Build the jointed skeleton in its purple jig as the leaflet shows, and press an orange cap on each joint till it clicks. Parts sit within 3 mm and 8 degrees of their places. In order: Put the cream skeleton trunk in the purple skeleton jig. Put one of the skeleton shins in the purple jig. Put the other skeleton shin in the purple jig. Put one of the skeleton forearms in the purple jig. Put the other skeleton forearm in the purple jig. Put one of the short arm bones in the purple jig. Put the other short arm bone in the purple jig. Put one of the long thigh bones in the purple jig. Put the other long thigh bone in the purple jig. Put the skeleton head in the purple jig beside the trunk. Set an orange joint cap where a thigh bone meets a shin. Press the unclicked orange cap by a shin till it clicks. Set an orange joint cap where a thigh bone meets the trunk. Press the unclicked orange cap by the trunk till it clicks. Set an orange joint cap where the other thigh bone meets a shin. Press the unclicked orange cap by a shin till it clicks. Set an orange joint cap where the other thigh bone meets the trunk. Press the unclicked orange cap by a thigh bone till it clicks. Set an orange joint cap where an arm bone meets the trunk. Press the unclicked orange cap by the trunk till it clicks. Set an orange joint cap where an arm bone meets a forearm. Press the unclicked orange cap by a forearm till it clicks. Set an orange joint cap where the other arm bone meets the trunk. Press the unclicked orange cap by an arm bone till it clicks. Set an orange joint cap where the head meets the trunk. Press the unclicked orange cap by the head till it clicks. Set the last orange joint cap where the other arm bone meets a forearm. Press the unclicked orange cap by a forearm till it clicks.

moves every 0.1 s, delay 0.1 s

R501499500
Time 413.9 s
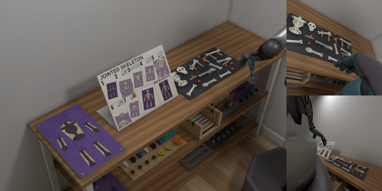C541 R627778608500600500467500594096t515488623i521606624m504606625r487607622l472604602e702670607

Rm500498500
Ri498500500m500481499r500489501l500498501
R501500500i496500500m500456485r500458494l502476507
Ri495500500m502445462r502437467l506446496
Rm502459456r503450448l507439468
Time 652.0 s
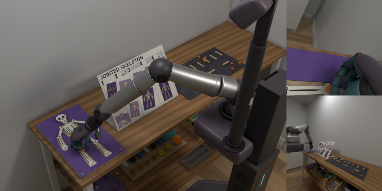C541 R427835532498600499401498484000t517540605i520551606m507543567r490540559l479539554e518723536

R503491500r500501498
R503489500t503519487i504482487m500501498r500501498
R502487500t503520486i504482486l500501499
R502490499m500501499r499501499
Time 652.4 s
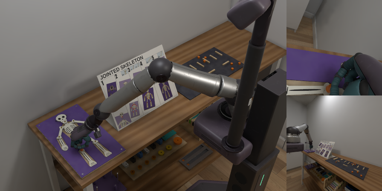C541 R428833532500600499401500484000t517541606i519550607m507544564r490541557l479540552e519721535

Rr499502499l500501499
hold
R501498500i504483486r500501500
hold
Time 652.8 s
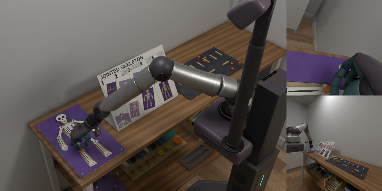C541 R428831532500600500401500484000t517541606i520550607m507545563r490543556l478541551e519719535

Rt503518488i503484488m500501499r500501499l500501499
Rt503513491i503488491m500501497r500501498l500501498
Rt502508494i502493494r500501498
Rt501504496i501497497m500501497r500501498l500501498
Rt500500499i500501500m500500499l500501500
R502494500t500498499i500502500m500500501r499500500l500500501
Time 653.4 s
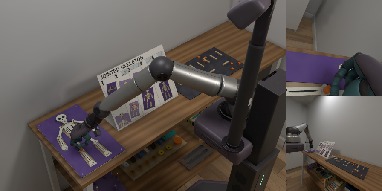C541 R428831532500600500401500484000t517540605i520551607m507546559r490544554l478543548e519719534

R502486500t500493501i499508501m500498506r500497502l501498505
R508476503t500488501i499514501m499498512r500497509l502496506
R518469507500501500500t500488501i498514501m500499508r500497511l501497507
R533470513500503500500m500500506r500499509
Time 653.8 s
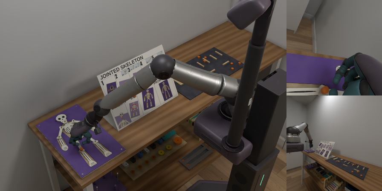C541 R429827532499600500401499484007t517531606i519562608m506544568r490541559l479540554e521717534

R549477520500505500500t500497500m500500505
R562486524500507500500l501500502
R569493527500508499500t500501500i500499500
R571497527500509499500l500500502
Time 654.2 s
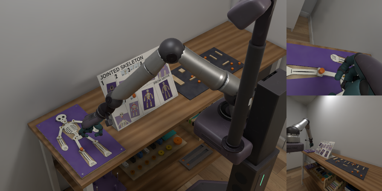C541 R444820538499600500400499490015t517526606i517568608m506544574r490540566l479539558e528703542

R572498527500509499500
R572499527500510500500t500501500l500500501e537483562
R571498528500510500500e539487558
R570498529500510500500e540490551
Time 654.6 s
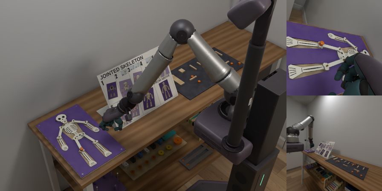C541 R466819548499600500400499501013t517527606i517567608m506544574r490540566l478539559e539695562

R568498532500509500500e541490545
R568499534500509500500e541491540
R567499536500510500500e543492536
R566499538500510499500e546493533
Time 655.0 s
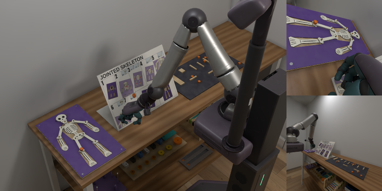C541 R488819558499600500401499512013t517528606i517567608m506544574r490540566l478539559e553692578

R564500540500510499500e549494531
R563500542500510499500
R562500543500510500500
R562499545500510500500
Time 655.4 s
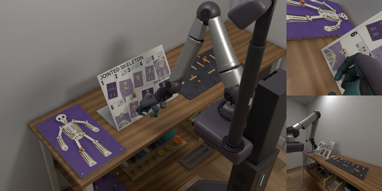C541 R508819571500600500403500523013t517528606i517567608m506544574r490540566l478539559e568690589

R561499546500510500500
R559499547500510500500
R558500548500510500500
R557500550500510500500
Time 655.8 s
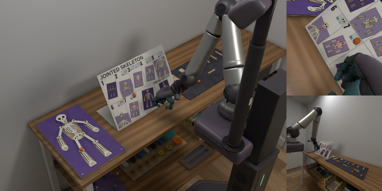C541 R527819586499600500406499534013t517528606i517567608m506544574r490540566l478539559e587689596

R557500551500510500500e569503502
R555500552500511500500e568505498
R554501554500511499500e564507495
R551502555500510499500e559510492
